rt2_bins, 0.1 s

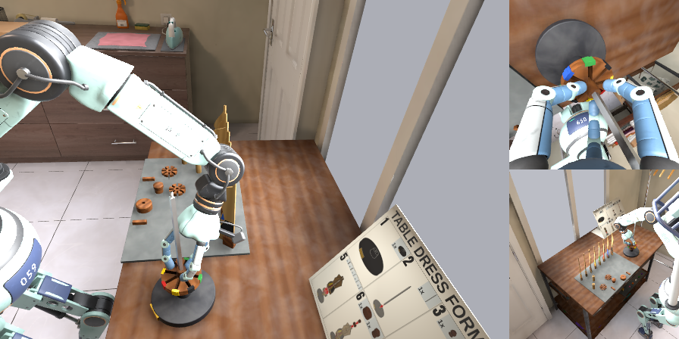R 452 -85 115, -34 -37 -86, -56 -66 50, 30, tips 0 -21 145, 21 12 147, -21 12 147. Base. Camera 554 -508 717, 8 79 -61, 100 -4 7

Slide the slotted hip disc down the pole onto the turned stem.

0 128 128 128 128 128 128 178 128 126 129 128 128 128 128 128 128 128 128 128
